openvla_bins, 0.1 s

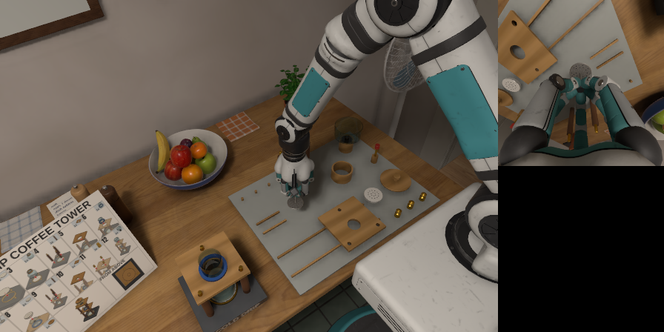R 133 70 992, 11 67 73, -51 -59 62, 8, tips 0 -13 146, 11 -4 146, 7 9 146, -7 10 146, -13 -4 146. Base. Camera 949, -10 -67 -73

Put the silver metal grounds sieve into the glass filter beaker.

115 132 115 128 128 128 0 128 128 128 128 128 128 128 128 128 128 128 128 128 128 128 128 128 128
